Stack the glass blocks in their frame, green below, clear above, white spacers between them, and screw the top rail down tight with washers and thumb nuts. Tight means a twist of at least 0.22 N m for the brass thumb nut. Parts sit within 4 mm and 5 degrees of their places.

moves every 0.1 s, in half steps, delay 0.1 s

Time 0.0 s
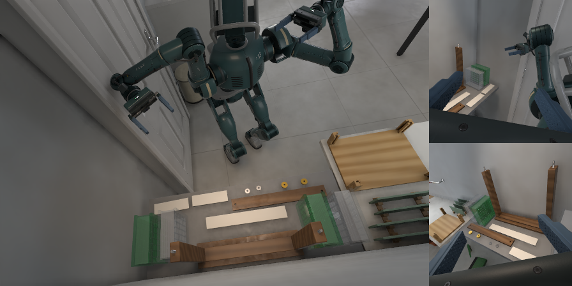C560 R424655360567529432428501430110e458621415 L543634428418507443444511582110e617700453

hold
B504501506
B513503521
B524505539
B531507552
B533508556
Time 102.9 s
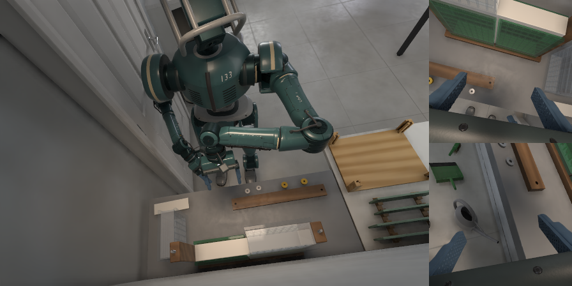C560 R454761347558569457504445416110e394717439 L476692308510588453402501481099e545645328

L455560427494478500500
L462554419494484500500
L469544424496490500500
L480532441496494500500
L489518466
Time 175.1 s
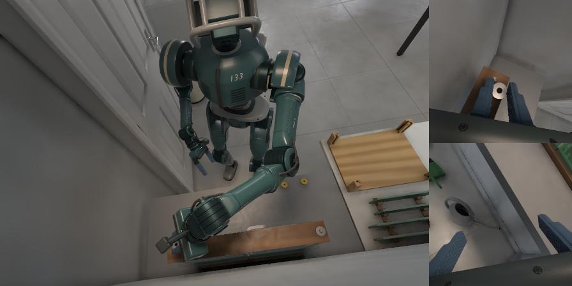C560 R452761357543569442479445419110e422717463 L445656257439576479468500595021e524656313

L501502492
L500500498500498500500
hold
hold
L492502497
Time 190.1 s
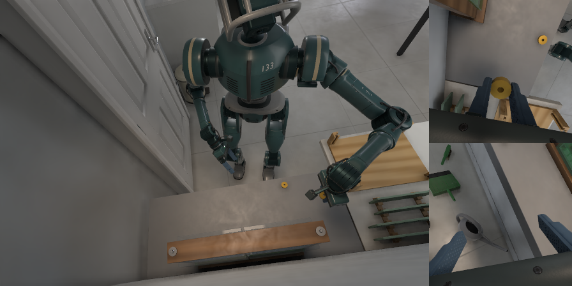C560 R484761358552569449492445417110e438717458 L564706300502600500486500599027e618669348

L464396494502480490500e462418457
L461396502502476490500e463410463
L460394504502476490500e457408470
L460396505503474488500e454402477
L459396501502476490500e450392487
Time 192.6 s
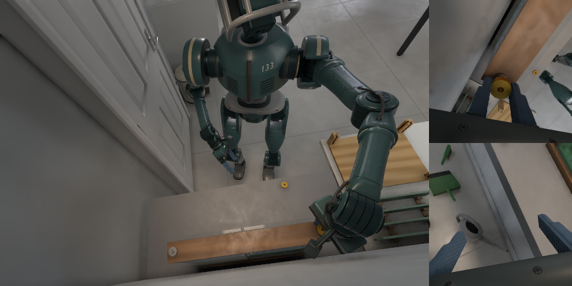C560 R484761358552569449492445417110e438717458 L544660267500600499458501591027e579624330

L500508500
L500506500
hold
L498502500
L498502500502500500500
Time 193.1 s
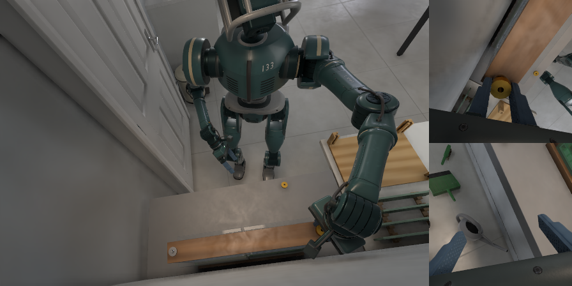C560 R484761358552569449492445417110e438717458 L544661266500600499458501591027e579625330

hold
hold
L498502500502550500507
L498502500502600500500
L498502500502622500500
L498502502500622500500
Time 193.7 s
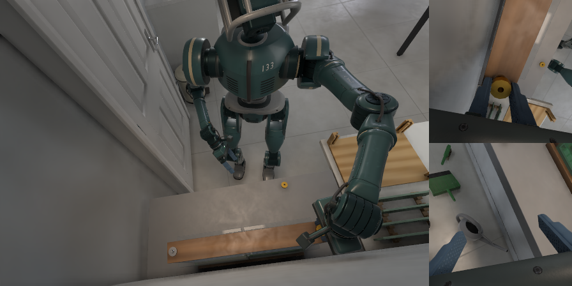C560 R484761358552569449492445417110e438717458 L544661266500600499491501600027e579626330

L498502502500624500500
L498502502502626500500
L500502502502624500500
L499500504502626500500
L499500504502626500500
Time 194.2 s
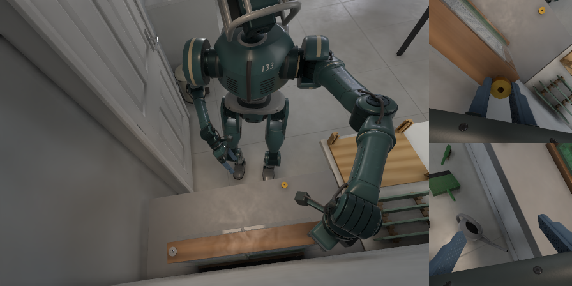C560 R484761358552569449492445417110e438717458 L544661266500600499585501552027e579627330

L499502504502608500514
L501500504502526500509
L502500500500434500500
L502500498500386500500
L500500500500378498500e499492504
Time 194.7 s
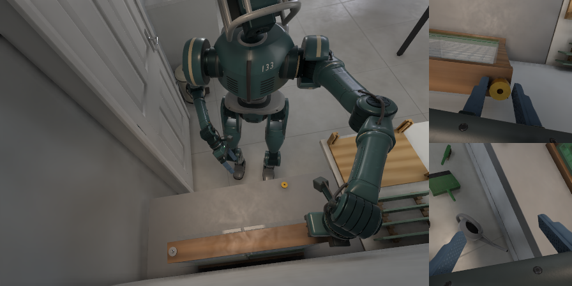C560 R484761358552569449492445417110e438717458 L544662266499600500599501511036e579628330

L500498500500378498500
L498498500500376500500
L500500500500376500500
L502500500500376500500
L500500500500376500500
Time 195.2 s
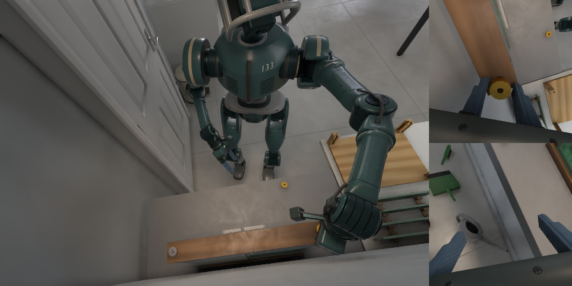C560 R484761358552569449492445417110e438717458 L544661266500600500534500594036e579626330

L500500500500392500488
L500500500500476500500
L500500500500566500500
L500500500500612500500
L500500500500624500500
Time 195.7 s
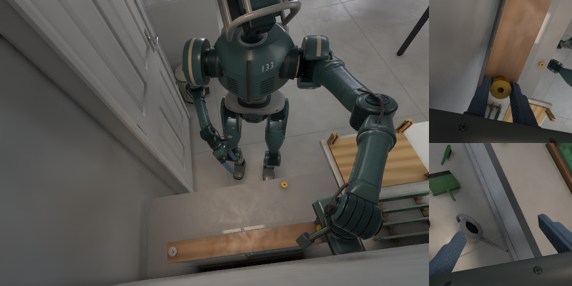C560 R484761358552569449492445417110e438717458 L544661266500600500491500600029e579626330

L500500502500624500494
L500500502500624500500
L500500502500624502500
L500500502500624502500
L500500502502624500500e499496504
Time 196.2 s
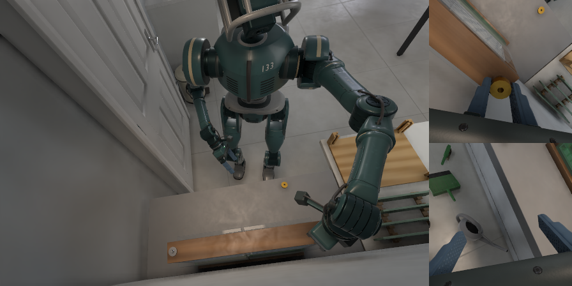C560 R484761358552569449492445417110e438717458 L544661266500600499586500552029e579627330

L502500502502616500500
L502500502500574500500
L502500502500528500500
hold
hold
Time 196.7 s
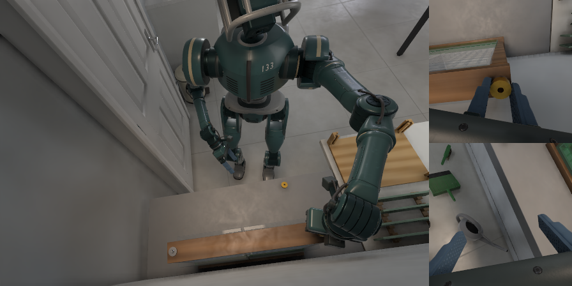C560 R484761358552569449492445417110e438717458 L543662266500600499597500476029e579627330

L502500502502448500514
L502500502502398500507
L502500502500378500500
L500500500500376498500
L500502500500376498500
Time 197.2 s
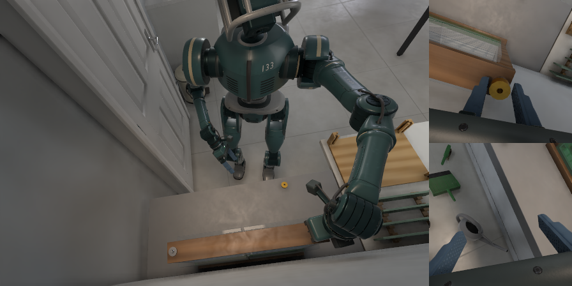C560 R484761358552569449492445417110e438717458 L544662266499600500595501532036e579627330

L498502500500376500500
L500500500498376500500
L502500500500376500500
L500502500500378500500
L500502500500394500488
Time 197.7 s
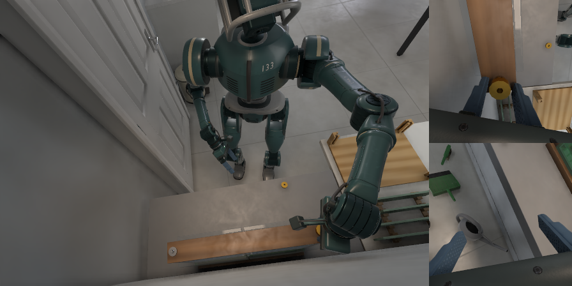C560 R484761358552569449492445417110e438717458 L544662267500600500511500599036e579626330

L500500500500476500500
L500500500500566500500
L500500500500614500500
L500500500500624500500
L500500502500622500500
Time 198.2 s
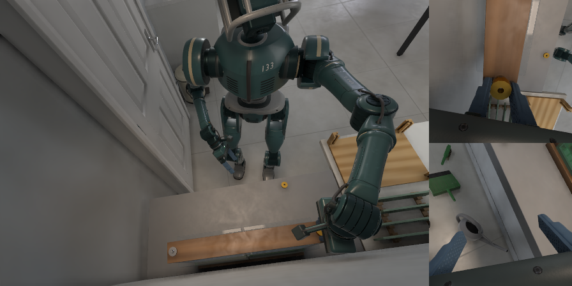C560 R484761358552569449492445417110e438717458 L544662266500600500513500599027e579627330

L500500502500624500500
L500500502502622500500
L500500502502624500500
L500500502502624500500e498496502
L502500502500606500514
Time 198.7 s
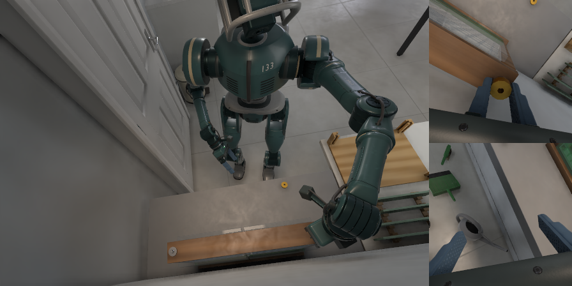C560 R484761358552569449492445417110e438717458 L544662266500600499595500532027e579628329

L502500502500524500508
L502500502502434500500
L500500502500386500500
L498500500500376500500
L500500500500378500500
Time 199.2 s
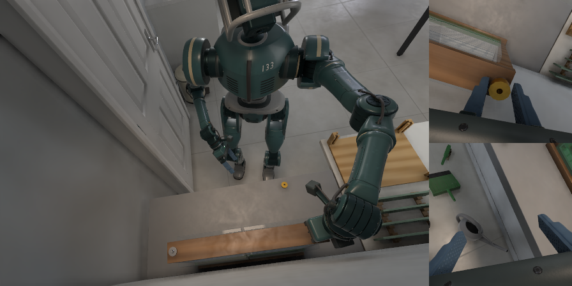C560 R484761358552569449492445417110e438717458 L544662266500600500594500533035e579627330

L500502500500378500500
L500502500500376500500
L500500500500376500500
L500500500500376500500
L500500500500392500489
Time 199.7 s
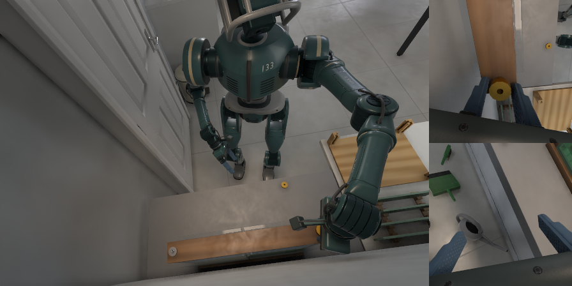C560 R484761358552569449492445417110e438717458 L544662266500600500511500599035e579627330

L500502500500478500500
L500500500500568500500
L500500500500614500500
L500500500500624500500
L500500500500624500494
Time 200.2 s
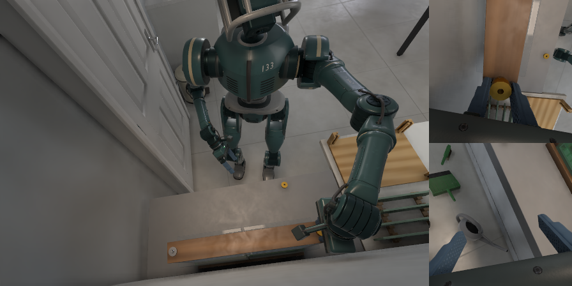C560 R484761358552569449492445417110e438717458 L544662266500600500512500599029e579627330

L500500502500624500500
L500500502500624500500e502496502
L500500502500624500500
L500500502500624500500
L502500502502616500500
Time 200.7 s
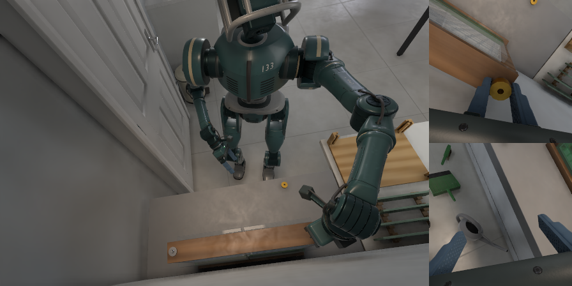C560 R484761358552569449492445417110e438717458 L544662266500600499595500532029e579627330

L502500502502574500500
hold
L502500502500504500500
hold
hold
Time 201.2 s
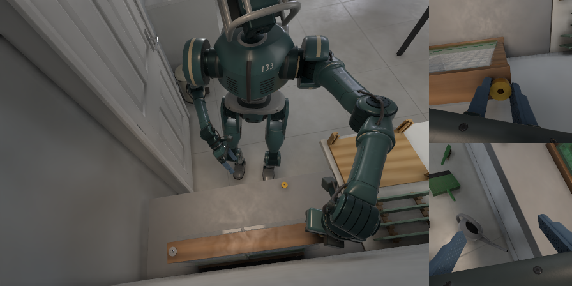C560 R484761358552569449492445417110e438717458 L543662266500600499597500477029e579628330

L502500502500450500514
L502500502500400500507
L502500500500378500500
L500500500500376500500
L498500500500376500500
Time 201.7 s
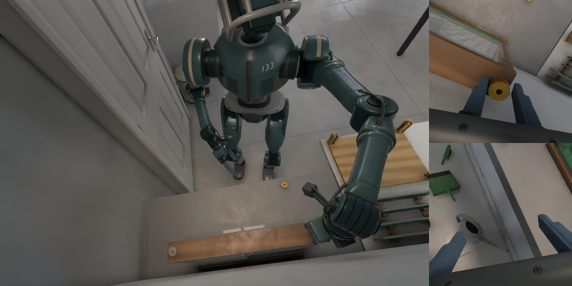C560 R484761358552569449492445417110e438717458 L544663266500600500590500543036e579627330

L500500500500378500500
L500500500500378500500
L500500500500376500500
L500500500500378500500e500490502
L500500500500392500488
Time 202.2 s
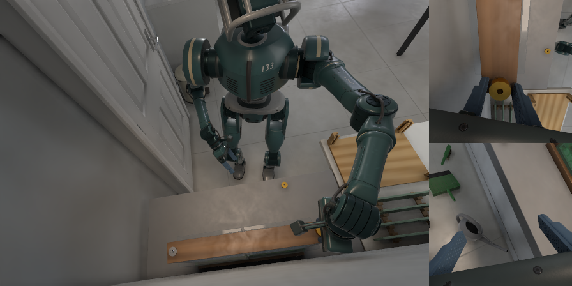C560 R484761358552569449492445417110e438717458 L544663266500600500500500600036e579627330

L500500500500476500500
L500500500500568500500
L500500500500614500500
L500500500500624500500
L500500502500624500500
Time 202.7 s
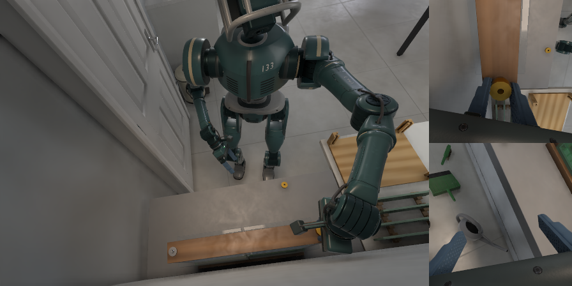C560 R484761358552569449492445417110e438717458 L544663266500600500524500597028e579626330

L500500502500622500500
L500500502502622500500
L500500502502622500500
L500500502500624500500
L502500500500608500514
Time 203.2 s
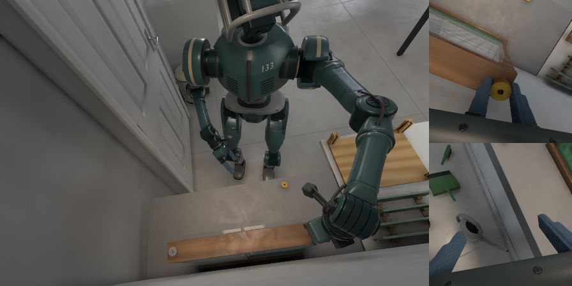C560 R484761358552569449492445417110e438717458 L543663266500600500598500521027e579628330

L502498500500526500508
L500498500500434500500
L500500500500386500500
L500502500500378500500
L500500500500376500500e502490502
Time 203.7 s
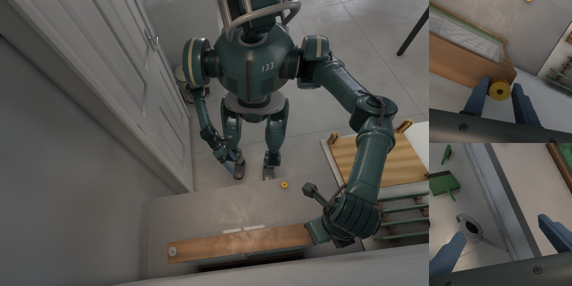C560 R484761358552569449492445417110e438717458 L544663266500600500590500543035e579628329

L500498500500376500500
L500498500500376500500
L500502500500376500500
L500502500500378500500
L500500500500394500489
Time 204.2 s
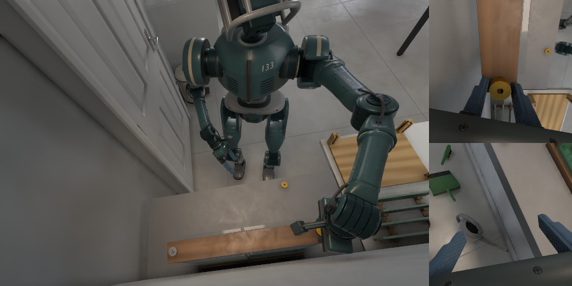C560 R484761358552569449492445417110e438717458 L544663266500600500500500600035e579626330

L500500500500476500500
L500500500500566500500
L500500500500612500500
L500500500500624500500
L500500502500624500494
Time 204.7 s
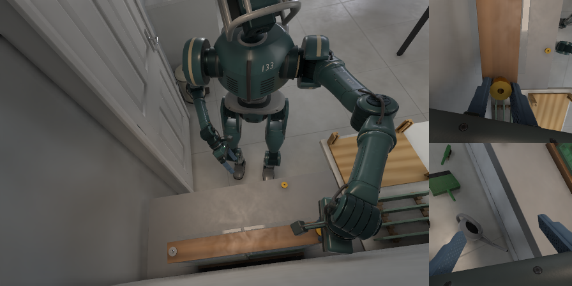C560 R484761358552569449492445417110e438717458 L544663266500600500523500597029e579627330

L500500502500626500500
L500500502500624500500
L500500502500624500500
L500500502502624500500
L499500504502614500500
